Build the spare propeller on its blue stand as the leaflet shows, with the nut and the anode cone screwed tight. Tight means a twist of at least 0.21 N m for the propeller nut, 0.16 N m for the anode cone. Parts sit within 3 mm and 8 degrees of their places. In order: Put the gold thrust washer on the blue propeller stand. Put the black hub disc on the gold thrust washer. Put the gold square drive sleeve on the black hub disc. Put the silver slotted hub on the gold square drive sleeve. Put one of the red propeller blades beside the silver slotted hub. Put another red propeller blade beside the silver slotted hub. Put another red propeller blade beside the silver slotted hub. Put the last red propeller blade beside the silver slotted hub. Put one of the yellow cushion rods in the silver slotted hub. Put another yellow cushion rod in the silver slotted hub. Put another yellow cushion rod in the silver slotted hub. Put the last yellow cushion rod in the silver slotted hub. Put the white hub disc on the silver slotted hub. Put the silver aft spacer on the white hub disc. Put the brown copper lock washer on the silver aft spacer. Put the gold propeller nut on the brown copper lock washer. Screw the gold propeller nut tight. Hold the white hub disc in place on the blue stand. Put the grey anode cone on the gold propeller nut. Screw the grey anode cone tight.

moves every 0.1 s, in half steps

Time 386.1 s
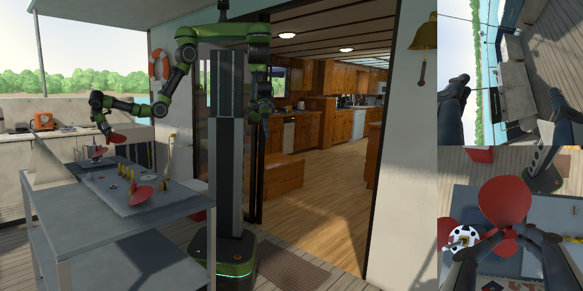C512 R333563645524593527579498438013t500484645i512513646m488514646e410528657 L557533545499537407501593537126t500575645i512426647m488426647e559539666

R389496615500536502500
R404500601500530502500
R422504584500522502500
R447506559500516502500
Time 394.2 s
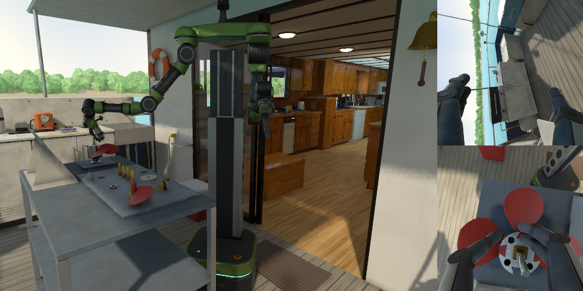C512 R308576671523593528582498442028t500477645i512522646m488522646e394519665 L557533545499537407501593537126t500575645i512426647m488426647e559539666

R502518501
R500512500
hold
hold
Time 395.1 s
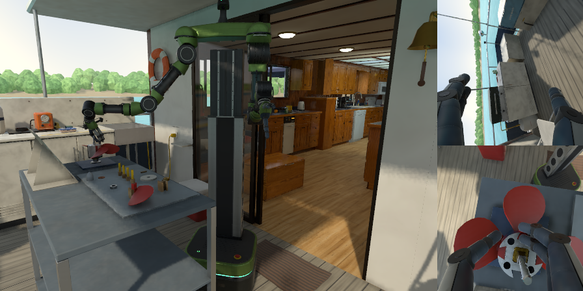C512 R308578671522593528582498442028t500477645i512522646m488522647e394519665 L557533545499537407501593537126t500575645i512426647m488426647e559539666

R502462501
R500434502
R502426501
R502434501
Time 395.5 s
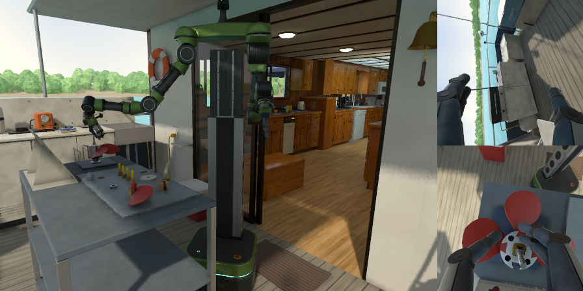C512 R308571671522593528582498442028t500477645i512522646m488521647e394520665 L557533545499537407501593537126t500575645i512426647m488426647e559539666

R502458501
hold
R500492502
hold
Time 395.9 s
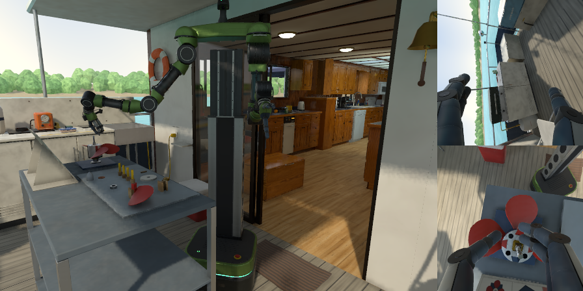C512 R308564671522593528582498442028t500477645i512522646m488521647e394519665 L557533545499537407501593537126t500575645i512426647m488426647e559539666

hold
hold
R510496489498496500500
R520492472497494503500
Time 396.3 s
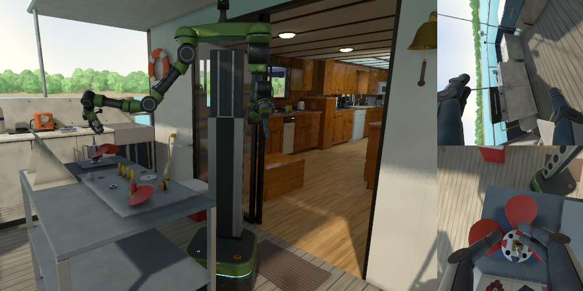C512 R309564671522594528582498443028t500477645i512522646m488521647e394520665 L557533545499537407501593537126t500575645i512426647m488426647e559539666

R542492440493486506500
R562494410489480507500
R580500385487472507500
R589504370485468508500
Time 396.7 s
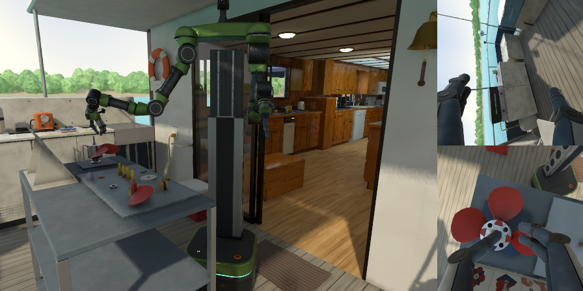C512 R318563656515596525588498453028t500477645i512522646m488521647e404525662 L557533545499537407501593537126t500575645i512426647m488426647e559539666

R594508365484466508500
R595512362483464506500
R596514364483464506500
R594516365483462504500
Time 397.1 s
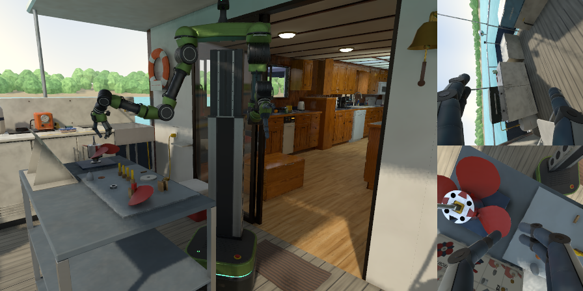C512 R334565634506598518596499472028t500477645i512522646m488521647e418532660 L557533545499537407501593537126t500575645i512426647m488426647e559539666

R594516365480462503500
R592516365480462503500
R591518363480460501500
R591518363480460501500
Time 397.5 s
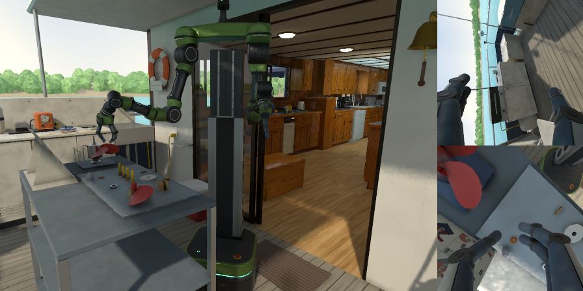C512 R347567614502599510600499491028t500477645i512522646m488521647e428535659 L557533545499537407501593537126t500575645i512426647m488426647e559539666

R592520365481460499500
R592520365481462499500
R592520365481462499500
R591522363481462497500
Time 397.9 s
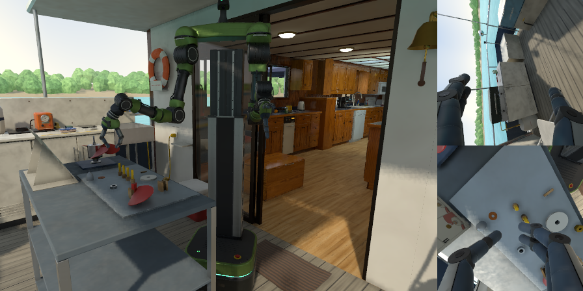C512 R364570589501600499599499516028t500477645i512522646m488521647e434536657 L557533545499537407501593537126t500575645i512426647m488426647e559539666

R591522363481462497500
R589524364480464495500
R591524363480464495500
R589524364480466493500
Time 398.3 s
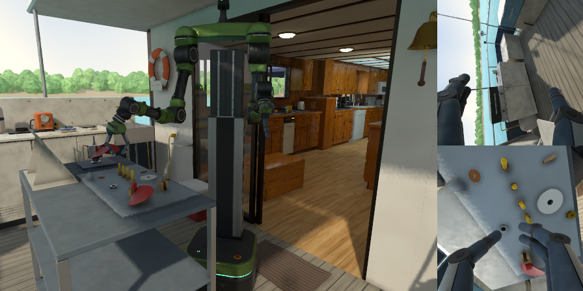C512 R379574566505599490593499537028t500477645i512522646m488521647e436535652 L557533545499537407501593537126t500575645i512426647m488426647e559539666

R589524362480466493500
R589526362481468490500
R591528361481470490500
R589528362481472490500
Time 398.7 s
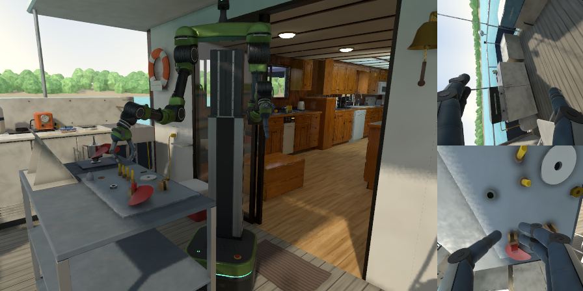C512 R395578544512598482585499553028t500477645i512522646m488521647e436532644 L557533545499537407501593537126t500575645i512426647m488426647e559539666

R587530364483474490500
R583530372483476490500
R571530389485480491500
R558528411488484493500
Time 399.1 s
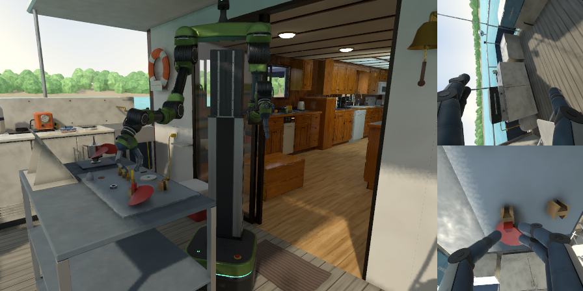C512 R408583523520595476577499564028t500477645i512522646m488521647e436526632 L557533545499537407501593537126t500575645i512426647m488426647e559539666

R540526438
R525520461493494498500
R512514481
hold
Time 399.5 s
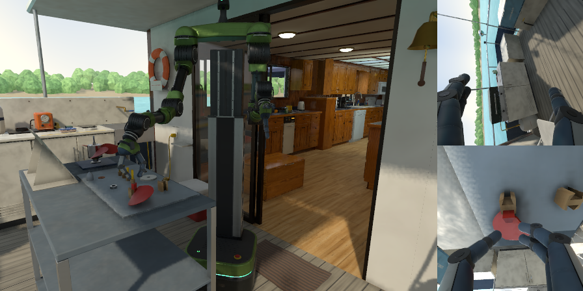C512 R413586516523594474575500567028t500477645i512522646m488521647e436523625 L557533545499537407501593537126t500575645i512426647m488426647e559539666

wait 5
R499500502
R497500503
hold
hold
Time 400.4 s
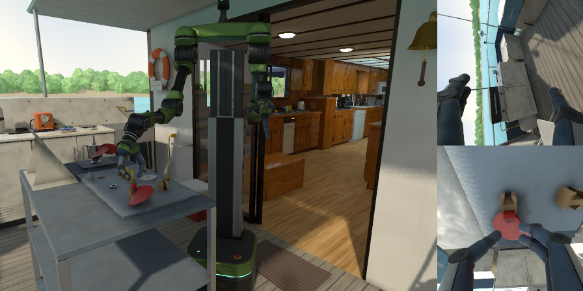C512 R412586516523594474575500567028t500477645i512522646m488521647e436522625 L557533545499537407501593537126t500575645i512426647m488426647e559539666

hold
R500510502
R499520504500502498500
R499534504
R497540505500504498500
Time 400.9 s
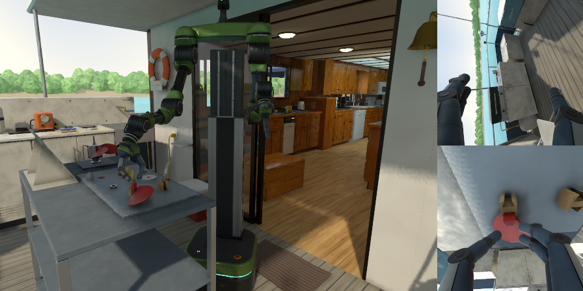C512 R412589516523594474575500566028t500477645i512522646m488521647e436522625 L557533545499537407501593537126t500575645i512426647m488426647e559539666

R499540502
R499536502
R500528502
R500520502500500500500
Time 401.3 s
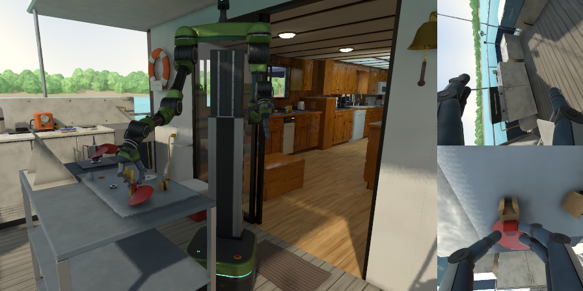C512 R412595516523593473576500565028t500477645i512522646m488521647e435521623 L557533545499537407501593537126t500575645i512426647m488426647e559539666

R501512504
R500506502
Rm500501500
Rm500502500
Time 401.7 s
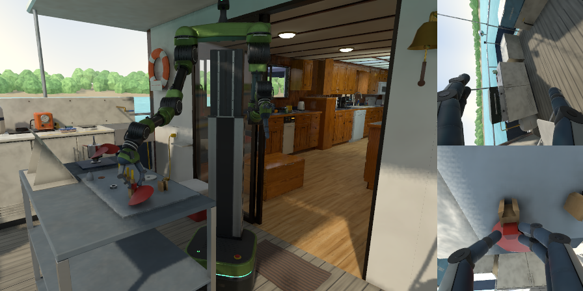C512 R412596516524593473576499565027t500477645i512522646m488520646e435521623 L557533545499537407501593537126t500575645i512426647m488426647e559539666

Rm500503500
hold
Rt500507500i500493500m500497500
Rt500510501i500490501m500497501
Rt500504501i500494501m500497501
Rt500505500i500502500m500497501
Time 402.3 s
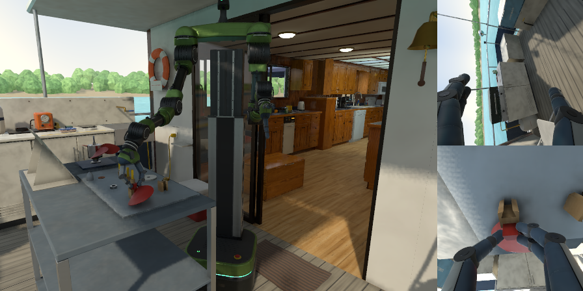C512 R412596517523594474576499565018t500483646i512518648m488518646e435521623 L557533545499537407501593537126t500575645i512426647m488426647e559539666

Rt500499499m500495500
Rt500503499i500496499m500499500
Rt500507498i500490498m500497499
Rt500511496i500488497m500495497
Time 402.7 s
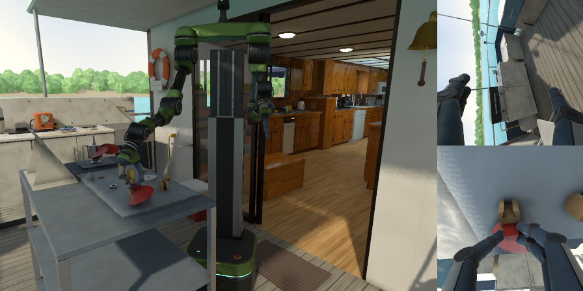C512 R412596517523594474576499565016t500484646i512519647m488515647e435521623 L557533545499537407501593537126t500575645i512426647m488426647e559539666

R500496502
R500490502t500510496i500489496
R500476502m500498499
R500458502i500488496
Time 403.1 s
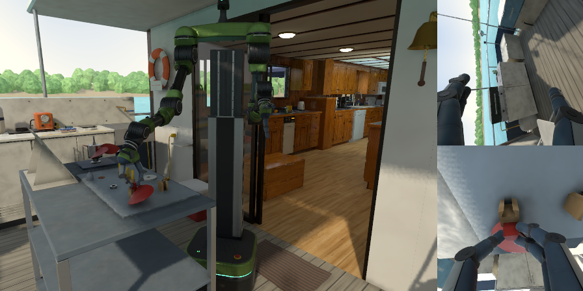C512 R412595517523594474576499565013t500485645i512518647m488512645e435521623 L557533545499537407501593537126t500575645i512426647m488426647e559539666

R500446502
R500440502
R500444502t500511496i500487496m500496499
R500454502t500512495i500486495
